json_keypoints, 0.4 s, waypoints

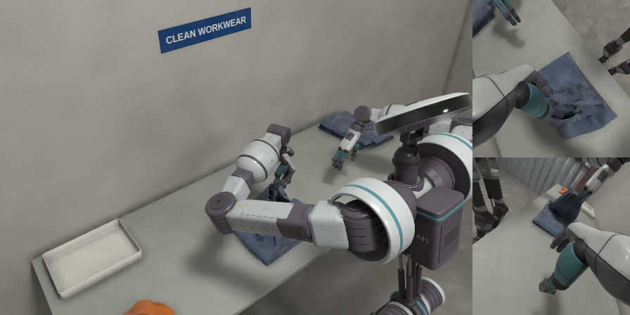R 570 -422 967, 0 1 -100, -2 100 1, 90, tips 21 3 153, 30 113 155, 6 113 154. L 588 26 1038, -1 55 -83, 0 83 55, 2, tips 23 -56 151, 30 -79 154, 6 -77 153. Base. Camera -425 934 2176, 67 -46 -58, -59 -80 -4
{"right": {"points": [569.5, -422.4, 1087.4, 570.7, -476.7, 967.1, 568.9, -366.6, 967.8], "thumb": [21.1, 2.7, 153.3], "index": [29.7, 113.1, 154.6], "middle": [6.0, 113.3, 154.5]}, "left": {"points": [589.0, -40.0, 1137.9, 588.1, 35.5, 1044.0, 588.0, 17.4, 1032.0], "thumb": [22.7, -55.8, 150.8], "index": [29.7, -79.3, 153.6], "middle": [6.1, -76.6, 152.6]}, "base": [0.0, 0.0, 0.000]}

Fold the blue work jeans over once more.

{"right": {"points": [569.2, -422.7, 1087.7, 570.5, -476.9, 967.3, 568.7, -366.9, 968.1], "thumb": [21.0, 2.9, 153.2], "index": [29.7, 112.9, 154.6], "middle": [6.0, 113.0, 154.4]}, "left": {"points": [588.1, -102.5, 1091.8, 588.1, -20.5, 1003.5, 588.1, -36.3, 991.2], "thumb": [25.8, -84.8, 135.7], "index": [29.6, -58.2, 146.4], "middle": [6.0, -68.9, 149.1]}, "base": [0.1, -0.1, 0.000]}
